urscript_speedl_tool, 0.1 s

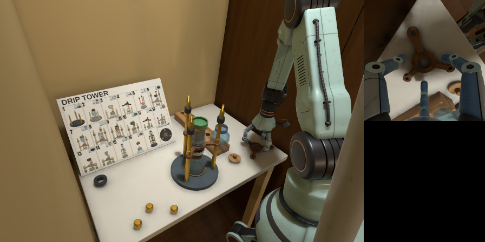R 371 621 759, 0 100 0, -69 0 -72, 80, tips 0 -48 146, 42 24 147, -42 24 147. Base. Camera 659, 2 56 83, 100 -4 0

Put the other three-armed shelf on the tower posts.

speedl(in_tool([-0.005, -0.002, 0.039, 0.00, 0.00, 0.00]), a=5)
rq_move(114)
set_thumb([0.000, 0.023, 0.000])
set_index([-0.016, -0.010, 0.000])
set_middle([0.018, -0.008, 0.001])
set_base([0.000, 0.000, 0.00])
